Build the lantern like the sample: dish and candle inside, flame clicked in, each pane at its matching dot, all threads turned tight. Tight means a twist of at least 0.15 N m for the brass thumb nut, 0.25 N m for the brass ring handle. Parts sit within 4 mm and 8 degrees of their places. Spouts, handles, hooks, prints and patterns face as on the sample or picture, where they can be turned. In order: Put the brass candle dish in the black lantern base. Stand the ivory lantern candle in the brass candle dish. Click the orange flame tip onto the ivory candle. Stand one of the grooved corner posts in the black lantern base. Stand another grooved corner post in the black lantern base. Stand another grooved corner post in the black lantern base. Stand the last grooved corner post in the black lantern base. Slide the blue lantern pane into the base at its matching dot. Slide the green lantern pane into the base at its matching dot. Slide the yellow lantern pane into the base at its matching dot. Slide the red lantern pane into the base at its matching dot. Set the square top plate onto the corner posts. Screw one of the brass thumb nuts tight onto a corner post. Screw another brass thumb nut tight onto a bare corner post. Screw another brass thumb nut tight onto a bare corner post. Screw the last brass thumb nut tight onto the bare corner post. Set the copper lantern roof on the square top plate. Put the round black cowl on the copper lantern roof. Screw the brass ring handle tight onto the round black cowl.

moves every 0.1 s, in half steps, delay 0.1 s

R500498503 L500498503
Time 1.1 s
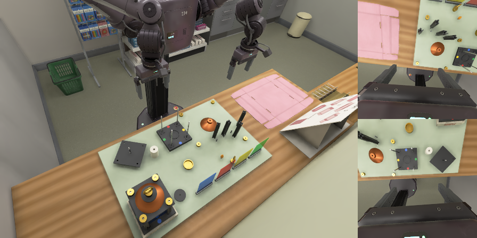C551 R482628385500600500418500442110e417546423 L578631425500600500418500442110e590550499

hold
R497498503
R494496500499502499500
R490494499500504497500
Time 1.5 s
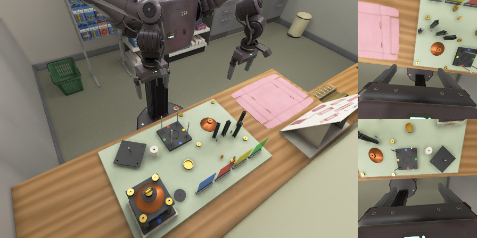C551 R482628385500600500418500442110e417546423 L578631425500600500418500442110e590550499

R486494497499506496500
R483496494499508496500e486502509
R479496493500510494500e483502511
R477494494501510493500e477508511 L501500504
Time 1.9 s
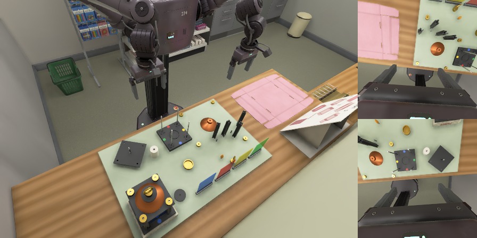C551 R478627384504600500415503447110e413547424 L578631425500600500418500442110e590550499

R475494495500510492500e473512510
R472496495500512492500e469516512
R472498497501514490500e468518513
R473502499503512489500e468522513
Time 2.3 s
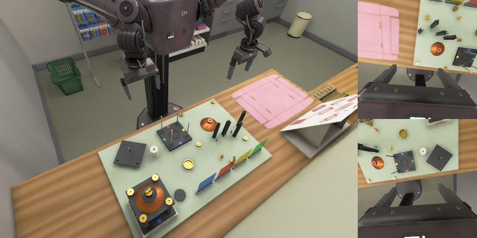C551 R472627382511599500411509455110e406550427 L578631425500600500418500442110e590550499

R476504499503512486500e466528512
R477506500504512484500e466532512
R482508504504510484500e468536510
R487512507506510483500e468540507
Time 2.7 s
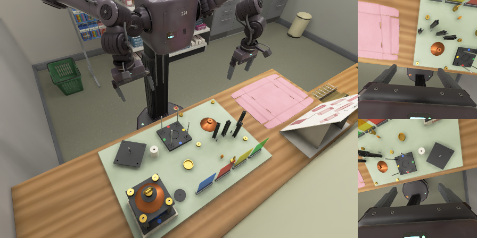C551 R467628381522598501409521463110e397557431 L578631425500600500418500442110e590550499

R494516509508508483500e470544502
R501520513508506483500
R509522514508504483500
R518520518508502480500e483558492
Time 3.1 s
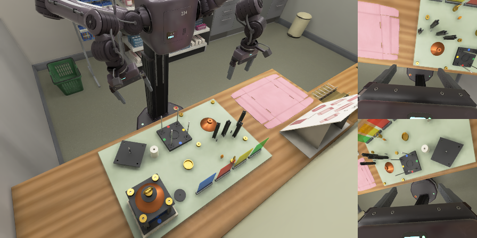C551 R466632383535593506411535470110e389568433 L578631425500600500418500442110e590550499

R528520522508498480500e487564485
R536520524510496482500e493562479
R544518527510494482500e498562476
R553516529508490483500e508560469
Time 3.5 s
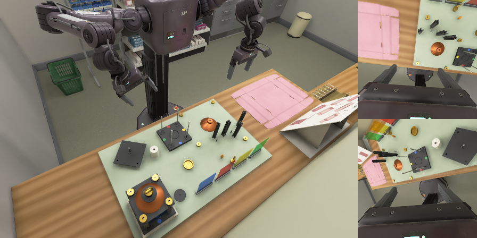C551 R473637387549586513418551472110e385580431 L578631425500600500418500442110e590550499

R560514534507486484500e514558463
R562510536507484487500e521548459
R564506541506482489500e528540457
R564504543504480490500e531536457
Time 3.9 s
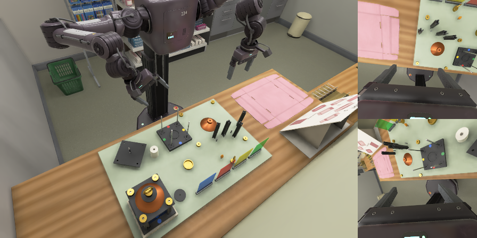C551 R487640393556579524428561467110e388592424 L578631425500600500418500442110e590550499

R563500545501478493500e536530455
R558498546500476494500e541518453 Le499498496
R555498546497476497500e542508454
R550498546496476501500e548500454
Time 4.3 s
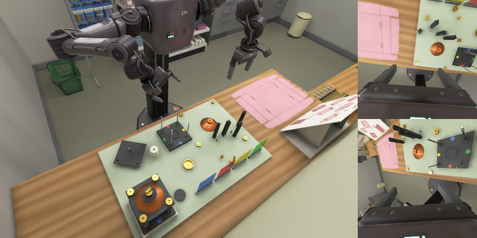C551 R500641403555576535438565456110e395598415 L578631425500600500418500442110e590550499

R543498545494476503500e549488462
R537500542492476506500e549476462
R530502538489478509500e548472463
R521502532487480510500e549468470
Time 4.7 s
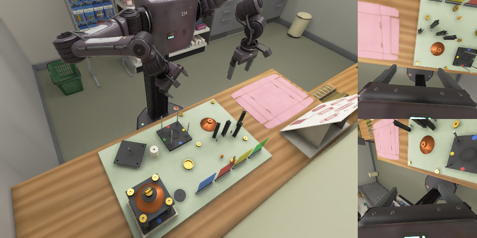C551 R510641412545580540445560441110e405595406 L578631425500600500418500442110e589550499

R514504525487482510500e542460477
R507506518485482510500e541454484
R501506513482484513500e541452487
R499506507482488516500e538448490
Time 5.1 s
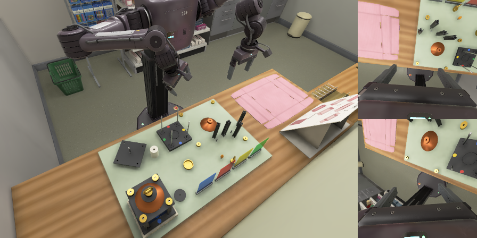C551 R512643416532588536450548428110e414587401 L578631425500600500418500442110e590550499

R493506501483490514500e535446498
R489504494483492514500e528448503
R484502490483494514500e528450505
R484500487482494513500e526450508
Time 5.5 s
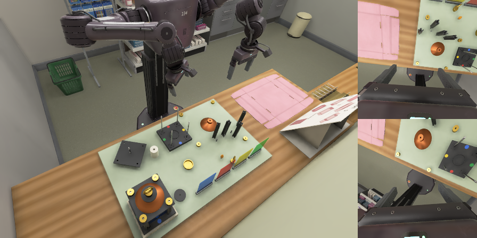C551 R511644415519595526451532419110e421575401 L578631425500600500418500442110e589550499

R482500485482496513500e523454511
R482498482485498513500e520456514
R482496482486500511500e517460514
R482494482485500510500e514464514
